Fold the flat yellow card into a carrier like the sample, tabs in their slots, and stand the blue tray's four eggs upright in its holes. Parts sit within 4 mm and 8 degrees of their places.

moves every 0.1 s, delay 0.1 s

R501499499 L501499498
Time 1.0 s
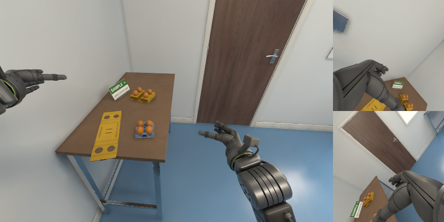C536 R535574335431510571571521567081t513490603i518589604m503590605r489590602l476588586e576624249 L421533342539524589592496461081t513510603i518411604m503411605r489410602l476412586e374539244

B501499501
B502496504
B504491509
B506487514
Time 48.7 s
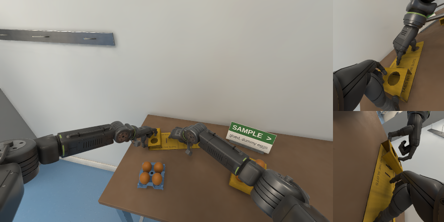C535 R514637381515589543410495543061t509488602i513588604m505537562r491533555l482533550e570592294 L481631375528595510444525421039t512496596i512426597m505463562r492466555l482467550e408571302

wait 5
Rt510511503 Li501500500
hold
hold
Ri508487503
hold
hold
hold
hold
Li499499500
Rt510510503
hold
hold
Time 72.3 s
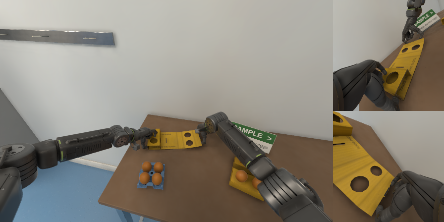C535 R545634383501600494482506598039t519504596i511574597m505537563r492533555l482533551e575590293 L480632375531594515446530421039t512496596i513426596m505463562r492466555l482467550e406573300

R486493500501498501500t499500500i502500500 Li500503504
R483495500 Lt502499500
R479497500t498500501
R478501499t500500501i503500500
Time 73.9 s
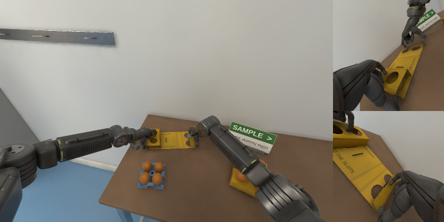C535 R535634379500600497478503597038t513505596i515573597m505537563r492533555l482533551e575593292 L480632375531594515446530421039t513495596i513425596m505463562r492466555l482467550e407573300

R520507496503504501500i500499500e517505490
R515510496503504501500i499501500
R509508498i498502500
hold
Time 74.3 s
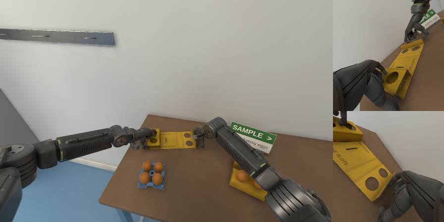C535 R541635377500600499482501598037t513505596i514572597m505537563r492533555l482533551e580594289 L480632375531594515446530421039t513495596i513425596m505463562r492466555l482467550e407573300

Ri499502499
hold
hold
Li500505503
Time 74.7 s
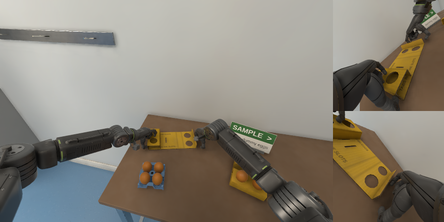C535 R542636377499600500483500599038t513505596i513574597m505537563r492533555l482533551e581595288 L480632375531594515446530421039t513495596i513425596m505463562r492466555l482467550e407573300

hold
R502501500
hold
Lt501500500
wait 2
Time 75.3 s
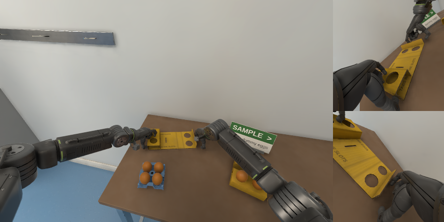C535 R542636377499600500483500599038t513505596i513575596m505537563r492533555l482533551e581595288 L480632375531594515446530421039t513496596i512425596m505463562r492466555l482467550e407573300

R500497501498497499500 Li501505503
R498493502496494498500
R494491501
R490493501497497499500
R487496500
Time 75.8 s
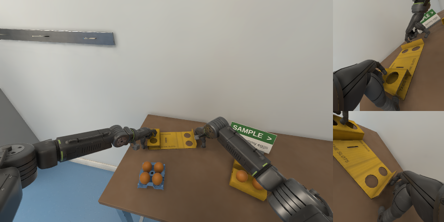C535 R542634377501600497479503598038t513505596i513575596m505537563r492533555l482533551e580593289 L480632375531594515446530421039t513496596i513426596m505463562r492466555l482467550e407573300

R486501500
R485508500
R484514500
R486516500i501500501 Lt501499500
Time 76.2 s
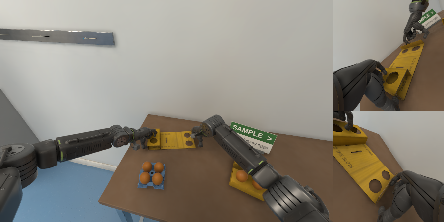C535 R538633377501600496478504598038t513505596i512574596m505537563r492533555l482533551e578593290 L480632375531594515446530421039t513496596i513426596m505463562r492466555l482467550e407573300

R490515499
R494511499i502500501
R498507499
R505499500
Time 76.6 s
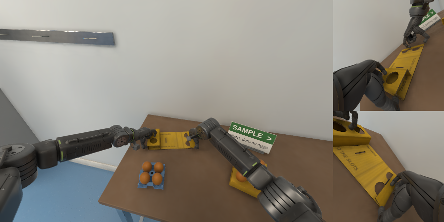C535 R534636377501600497479503598038t513505596i511574596m505537563r492533555l482533551e575595291 L480632375531594515446530421039t513496596i512425596m505463562r492466555l482467550e407573300

R512491501
R518490502499501500500i502499502
R522493502501503501500i501499501
R520503501502504501500
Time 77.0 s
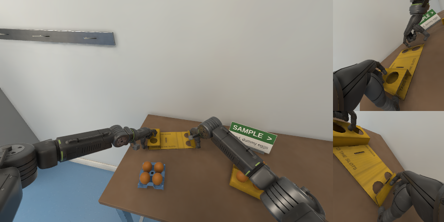C535 R536634377501600497479504598038t513505596i513574597m505537563r492533555l482533551e577594290 L480632375531594515446530421039t513495596i513425596m505463562r492466555l482467550e407573300

R516509501503504501500i500500499
R510509501i499500499
R505506501502502500500
hold
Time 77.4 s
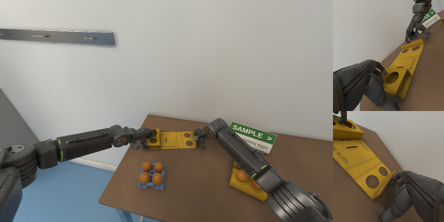C535 R542635377500600499483501598038t513505596i514574597m505537563r492533555l482533551e580595288 L480632375531594515446530421039t513496596i513425596m505463562r492466555l482467550e407573300

hold
R501501501 Li501506503
Li500506503
R499502501
R497503502500499501500
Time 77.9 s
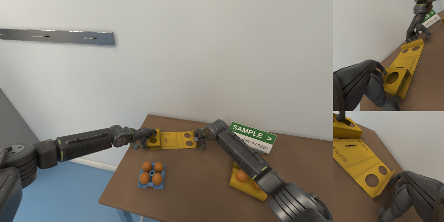C535 R542636377500600500484500599038t513505596i513574597m505537563r492533555l482533551e580596288 L480632375531594515446530421039t513496596i513425596m505463562r492466555l482467550e407573300

R494505502
R494505502
R494504501
R494503500
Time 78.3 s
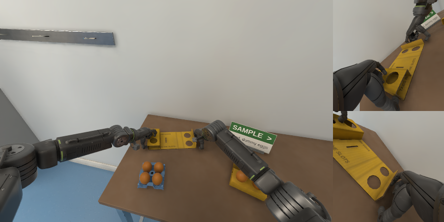C535 R540637377500600501483499599038t513505596i513574597m505537563r492533555l482533551e579596288 L480632375531594515446530421039t513496596i512425596m505463562r492466555l482467550e407573300

R495500500500497502500
R498497501502492504500
R500493501504487506500
R501491502506483509500
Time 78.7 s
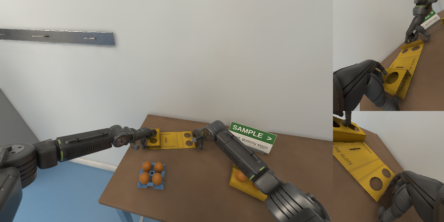C535 R539637377497600501479498598038t513505596i512574597m505537563r492533555l482533551e579596288 L480632375531594515446530421039t512496596i512426596m505463562r492466555l482467550e407573300

R501488502507481510500
R500487502508479511500
R497485503508478511500 Li502506503
R493483503508478512500
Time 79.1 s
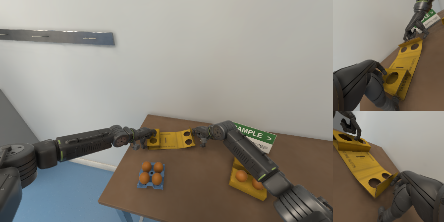C535 R539632378485599507460487591038t513505596i511573596m505537563r492533555l482533551e583596286 L480632375531594515446530421039t512496596i512426596m505463562r492466555l482467550e406573300

R488481503507477511500i502501501
R482480503506477510500i503502501
R477481503506481508500 Li502505503
R474482503506487507500i501501500
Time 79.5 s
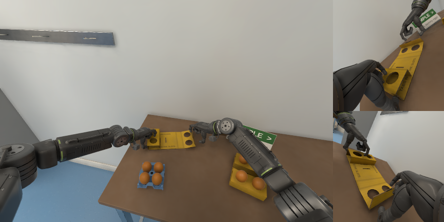C535 R535626379471595509441475577038t513505596i514574597m505537563r492533555l482533551e583594287 L480632375531594515446530421039t513496596i513426597m505463562r492466555l482467550e407573300

R475490501506493506500i499500500
R477501500505496505500 Lt501499500i500505503
R480512500505498504500
R484521500505498505500
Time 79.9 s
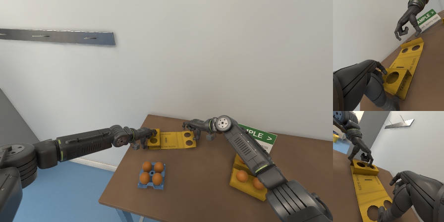C535 R527623379464593513436466569038t513505596i513575597m505537563r492533555l482533551e580595289 L480632375531594515446530421039t513496596i513426597m505463562r492466555l482467550e407573300

R486525501506497506500
R489527501507497507500 Li500505503
R488522502506496507500
R486516501505497505500
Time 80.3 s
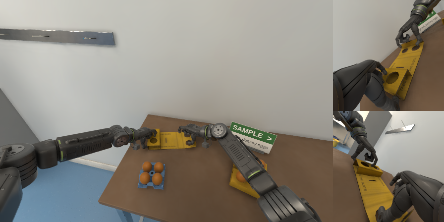C535 R522630379458589517436457564038t513505596i513575597m505537563r492533555l482533551e575599287 L480632375531594515446530421039t513496596i513426597m505463562r492466555l482467550e407573300

R485507501502499502500 Lt501499500
R488501500498502498500e500497502
R491498499494504494500
R494495499491505491500
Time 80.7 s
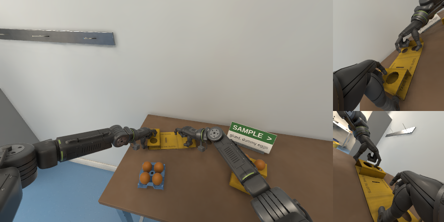C535 R517633379456588519437455563038t513505596i513575597m505537563r492533555l482533551e571601287 L480632375531594515446530421039t513496596i513426597m505463562r492466555l482467550e407573300

R494495499491505491500 Li500505503
R494496500492504493500
R493497500494502495500
R491498500494501495500
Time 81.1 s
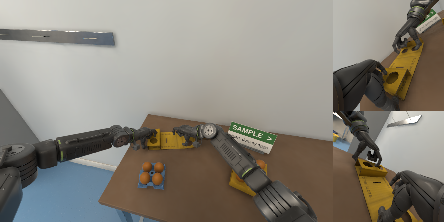C535 R515631378466593512436467570038t513505596i513575597m505537563r492533555l482533551e573597289 L480632375531594515446530421039t513496596i513426597m505463562r492466555l482467550e407573300

R491498500495501496500
R492499500495502496500
R494500500
R497501501498501498500
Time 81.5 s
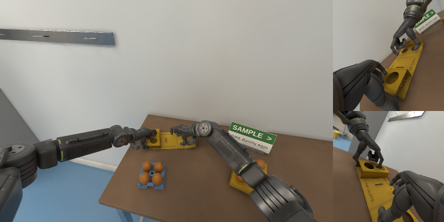C535 R512631378470595507436475573038t513505596i513575597m505537563r492533555l482533551e571595291 L480632375531594515446530421039t513496596i513426597m505463562r492466555l482467550e407573300

R499501501499500499500
hold
Lt500499499
hold
R502500501499501500500 Lt501499499
R506494500497506497500
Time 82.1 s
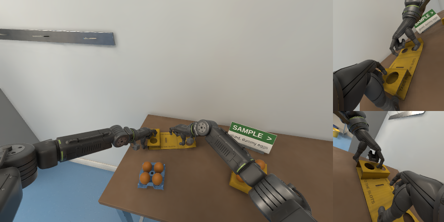C535 R511631378472596506436476573038t513505596i513575597m505537563r492533555l482533551e570594292 L480632375531594515446530421038t512495596i513426597m505463562r492466555l482467550e407573300

R512487499493512493500 Lt501499500
R517482499491517490500
R523482499491520489500
R534487500493522489500 Lt502499500
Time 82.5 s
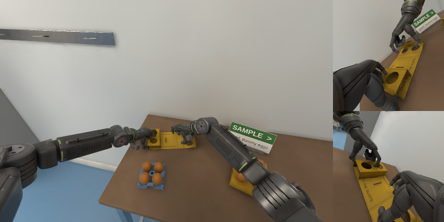C535 R513628377476597504441482579038t513505596i513575597m505537563r492533555l482533551e573592293 L480633375531594515446530421038t512495595i513426597m505463562r492466555l482467550e407573300

R546492500495522490500
R555497501496523490500
R558499502497522490500
R553501502498519491500 Lt502500501
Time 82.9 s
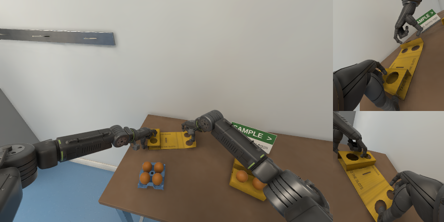C535 R528624377490599500463496593038t513505596i513575597m505537563r492533555l482533551e579590292 L480633375531594515446530421038t512495596i513425597m505463562r492466555l482467550e407573300

R543501502499515493500
R528501501499510495500
hold
Lt502499500
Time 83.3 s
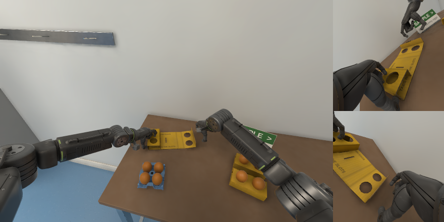C535 R543624377498600500482500598038t513505596i513575597m505537563r492533555l482533551e585589290 L480632375531594515446530421039t513496596i512426597m505463562r492466555l482467550e407573300

hold
hold
R499513501501497501500
R498524501502494502500
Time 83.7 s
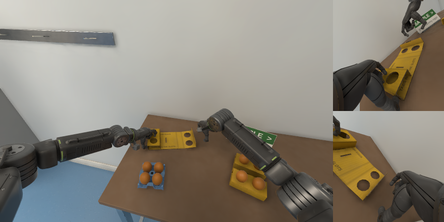C535 R544624377500600500483500599038t513505596i513575597m505537563r492533555l482533551e585589290 L480632375531594515446530421039t513496596i513426597m505463562r492466555l482467550e407573300

R497532501503492503500
R497531501503493504500
R494524500502495503500
R492515500 Lt502499499
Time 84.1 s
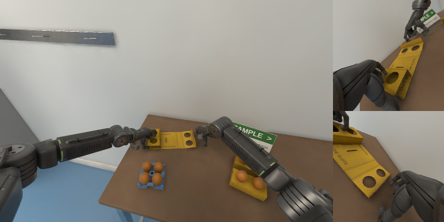C535 R543633378496600502476497597038t513505596i513575597m505537563r492533555l482533551e584592288 L480632375531594515446530421039t513496596i513426597m505463562r492466555l482467550e407573300

R492508500
R493505501 Li501506502
R494504501
R494502501500499501500 Lt502500500
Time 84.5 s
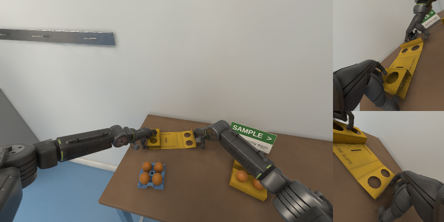C535 R540636377495600503474496597038t513505596i513575597m505537563r492533555l482533551e583594288 L480633375531594515446530421038t513495595i513425596m505463562r492466555l482467550e407573300

R496497501502493504500
R498492501504487508500 Li500506503
R498488501507481510500i501500500
R497486502508479511500
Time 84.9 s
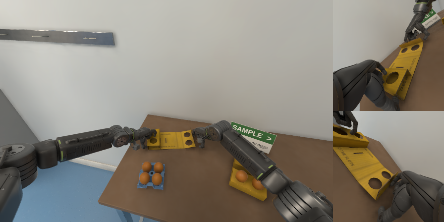C535 R539634378490599505467492594038t513505596i511574597m505537563r492533555l482533551e583594287 L480633375531594515446530421039t513496596i512426596m505463562r492466555l482467550e406573300

R494484503509477511500i502501500
R491482503508477512500
R486481503507477511500
R481480503506479509500
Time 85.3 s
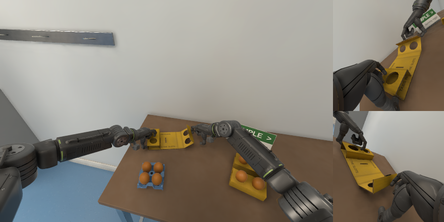C535 R537629379476597510447478582038t513505596i512573596m505537563r492533555l482533551e585593286 L480633375531594515446530421039t512496596i512426596m505463562r492466555l482467550e406573300

R476481502505484507500i503501501 Lt503499501
R473485501506489506500e491498506
R474495500505494505500 Li501505504
R477506500505497505500i500501500
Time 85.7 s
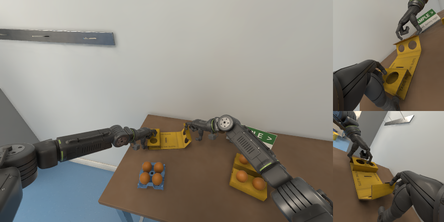C535 R529623379467594511436469570038t513505596i514574597m505537563r492533555l482533551e582592289 L480632375531594515446530421039t513496596i513426596m505463562r492466555l482467550e407573300

R481517500505498505500i499500500
R485524501505498505500i498500500 Lt502499500
R487526501506497506500
R489526501507496507500
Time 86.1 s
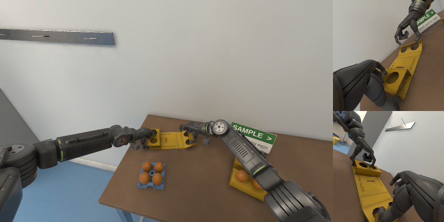C535 R523627379461591515436462567038t512505596i513575597m505537563r492533555l482533551e579595289 L480632375531594515446530421039t513496596i513425597m505463562r492466555l482467550e407573300

R486519501506496507500
R485512501 Lt501499499i500506502
R487505501500500500500
R489500500496503496500
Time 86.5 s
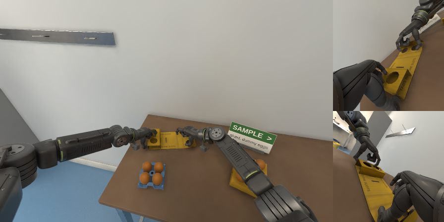C535 R519632379455587519436454562038t513505596i512575597m505537563r492533555l482533551e573599288 L480632375531594515446530421038t513495596i513425597m505463562r492466555l482467550e407573300

R493497499493505492500t500499500
R494495499491505491500
R494495499491504492500
R493496500493503494500
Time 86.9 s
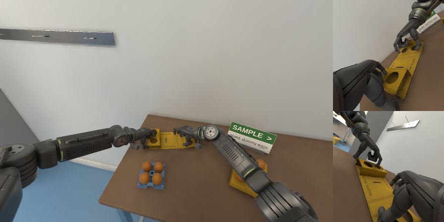C535 R516632378463592514436464568038t513504596i512575597m505537563r492533555l482533551e573597289 L480632375531594515446530421038t513495596i513425597m505463562r492466555l482467550e407573300

R492496500494502495500
R491498500495502495500 Lt502500500
R491499500495502496500
R493500500496501497500
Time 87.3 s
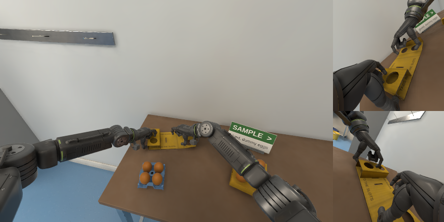C535 R513631378469595509436472571039t513504596i512575597m505537563r492533555l482533551e572594291 L480632375531594515446530421038t513495596i513425596m505463562r492466555l482467550e407573300

R496500501497501498500
hold
hold
Lt502500501
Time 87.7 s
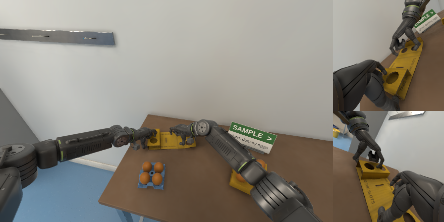C535 R511631378471596506436476573039t513504596i512575597m505537563r492533555l482533551e571593293 L480632375531594515446530421039t513496596i513426596m505463562r492466555l482467550e407573300

R501501500
hold
Lt502499500i500506503
R503497500498503498500
R509489500495509495500
R515482499492515492500
R520479499491519490500
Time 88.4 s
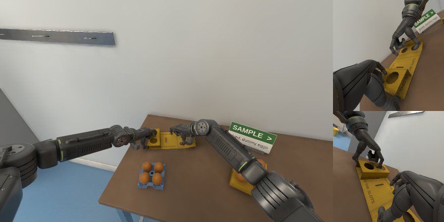C535 R512630377473596505438479575039t513504596i512575597m505537563r492533555l482533551e572592293 L480632375531594515446530421039t513496596i513426597m505463562r492466555l482467550e407573300

R528481499492521489500
R541488500494522489500e522486500
R551493501495523490500
R558498502497523490500
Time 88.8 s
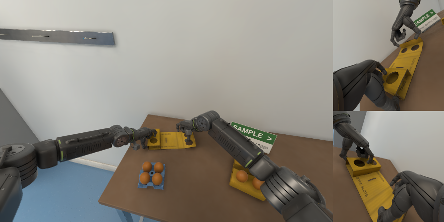C535 R521623377486599501455493589039t513504596i512575597m505537563r492533555l482533551e578588294 L480632375531594515446530421039t513496596i513425597m505463562r492466555l482467550e407573300

R556500502498521491500
R550501502498518491500
R536501501499513494500
R521501501499507496500 Lt501499499
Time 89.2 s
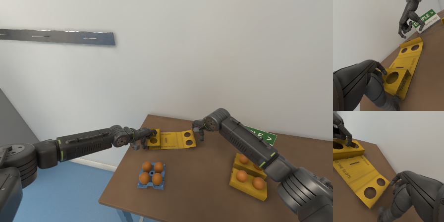C535 R539623377496600500477499597039t513504596i512575597m505537563r492533555l482533551e585586291 L480633375531594515446530421039t513496596i513425597m505463562r492466555l482467550e407573300

hold
hold
hold
hold
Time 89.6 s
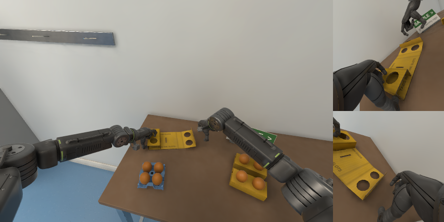C535 R544623377500600500483500599039t513504596i512575597m505537563r492533555l482533551e587585291 L480633375531594515446530421038t513495595i512425597m505463562r492466555l482467550e407573300

R499512501501496502500 Lt502500500
R498524501503492504500
R497532501504490505500
R497532501504490505500
R494523500503493503500
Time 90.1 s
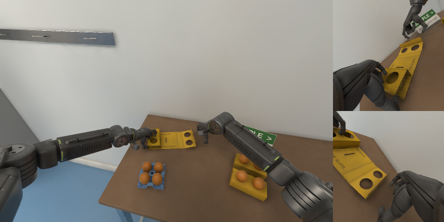C535 R543628378496600502477497597039t513504596i512575597m505537563r492533555l482533551e587588289 L480633375531594515446530421039t513496596i513425597m505463562r492466555l482467550e407573300

R492515500501496502500 Li500507502
R491508500
R493506500
R494504501 Li500507503
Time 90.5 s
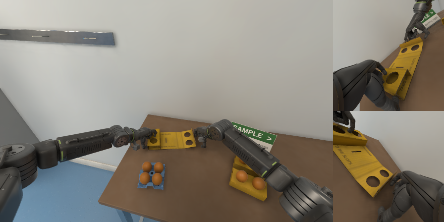C535 R541634378493600504471495595039t513504596i512575597m505537563r492533555l482533551e586591288 L480633375531594515446530421039t513496596i512426596m505463562r492466555l482467550e407573300

R495502501500499501500
R496499501502495503500
R497495501503491506500i501500500 Lt503499501
R497492501505485508500i502500500
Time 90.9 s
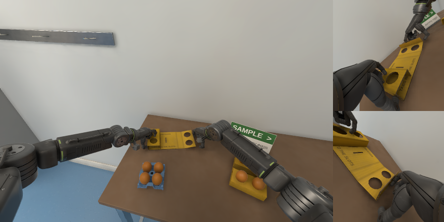C535 R539635378492600504470494595038t513504596i511574597m505537563r492533555l482533551e585591288 L480633375531594515446530421039t513496596i512426596m505463562r492466555l482467550e407573300

R496489502507481510500 Li501506503
R494485503508478511500
R491482503508478511500
R486481503507478510500i503501501 Lt503498500
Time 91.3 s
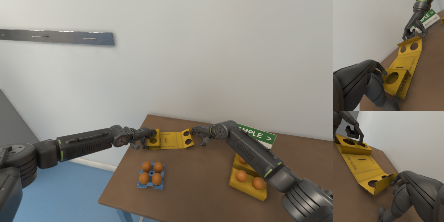C535 R538631378481598508454484587038t513504596i511574596m505537563r492533555l482533551e587591287 L480632375531594515446530421039t513496596i512426596m505463562r492466555l482467550e406573300

R481480503506479509500 Li501506503
R476481502506483507500
R474484501506489506500e491498506
R474494500505494505500
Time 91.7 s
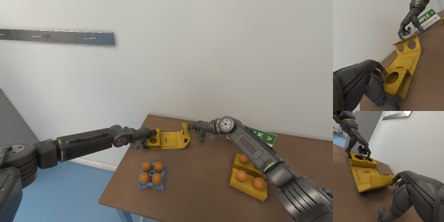C535 R533625379469595510438472574038t513504596i513574597m505537563r492533555l482533551e584590289 L480632375531594515446530421039t513496596i513426597m505463562r492466555l482467550e407573300

R478505500505497505500
R482517500505498505500i499500500
R484524500505498505500
R487527501506497506500 Lt502498499
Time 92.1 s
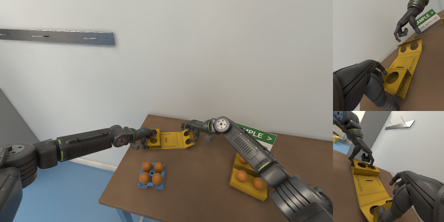C535 R525624379463592514436464568039t512504596i514575597m505537563r492533555l482533551e581592289 L480632375531594515446530421039t513496596i513425597m505463562r492466555l482467550e407573300

R488526501507496507500i499500500
R487520502506496507500
R485512501
R486505500500500500500t499500500 Lt501499500
